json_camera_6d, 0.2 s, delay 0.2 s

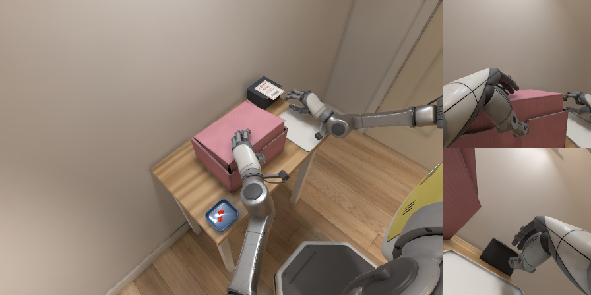R 297 -196 1082, -55 -19 81, -41 -78 -46, 26, tips 15 29 134, 26 72 135, 7 72 135, -11 43 71. L 113 -9 840, 37 -25 90, 61 79 -3, 80, tips 11 -3 134, 25 -99 135, 7 -99 135, -11 -100 131. Base. Camera 860, -9 -58 -81
{"right": {"position": [0.297, -0.196, 1.082], "rotation": [-0.729, 0.589, -0.349, -0.412, -0.785, -0.463], "gripper": 0.026, "thumb": [0.015, 0.029, 0.134], "index": [0.026, 0.072, 0.135], "middle": [0.007, 0.072, 0.135], "ring": [-0.011, 0.043, 0.071]}, "left": {"position": [0.113, -0.009, 0.840], "rotation": [0.704, -0.556, -0.441, 0.608, 0.794, -0.031], "gripper": 0.080, "thumb": [0.011, -0.003, 0.134], "index": [0.025, -0.099, 0.135], "middle": [0.007, -0.099, 0.135], "ring": [-0.011, -0.100, 0.131]}, "base": [0.000, 0.000, 0.000]}

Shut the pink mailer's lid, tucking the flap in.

{"right": {"position": [0.298, -0.196, 1.082], "rotation": [-0.729, 0.593, -0.343, -0.418, -0.781, -0.464], "gripper": 0.027, "thumb": [0.015, 0.029, 0.134], "index": [0.026, 0.072, 0.135], "middle": [0.007, 0.071, 0.135], "ring": [-0.011, 0.043, 0.072]}, "left": {"position": [0.117, 0.011, 0.864], "rotation": [0.706, -0.554, -0.440, 0.606, 0.795, -0.029], "gripper": 0.081, "thumb": [0.011, -0.002, 0.134], "index": [0.025, -0.099, 0.135], "middle": [0.007, -0.100, 0.135], "ring": [-0.012, -0.100, 0.131]}, "base": [0.000, 0.000, 0.000]}
